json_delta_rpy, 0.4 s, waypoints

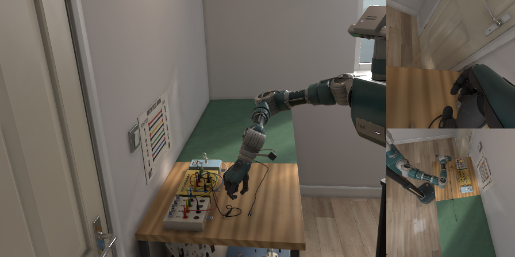R 547 -145 105, 3 -4 -100, 92 39 1, 13, tips 18 26 106, 18 64 108, 6 44 74, -10 40 66, -21 39 59. Base. Camera 1066 1003 851, -29 -89 -34, -94 33 -8

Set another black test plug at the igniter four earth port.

{"arm": {"position": {"x": -3.2, "y": -16.4, "z": -5.4}, "rotation": {"roll": 5.7, "pitch": 2.5, "yaw": -24.7}, "grip": 0.10, "thumb": {"thumb_x": 0.0, "thumb_y": 3.0, "thumb_z": -0.1}, "index": {"index_x": 0.1, "index_y": 0.7, "index_z": -0.1}, "middle": {"middle_x": 0.0, "middle_y": -1.1, "middle_z": 0.1}, "ring": {"ring_x": -0.2, "ring_y": 1.0, "ring_z": 0.0}, "little": {"little_x": 0.0, "little_y": 0.0, "little_z": 1.0}}}
